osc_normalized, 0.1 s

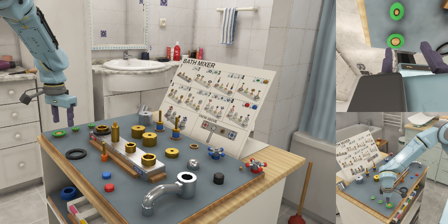R 471 310 877, 0 0 -100, 34 -94 0, 56. Base. Camera 188 -541 1179, 64 70 -30, 75 -66 4

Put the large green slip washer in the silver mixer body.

[-0.014, 0.017, -0.016, 0.000, 0.000, 0.000, -0.55, 0.000, 0.000, 0.000]
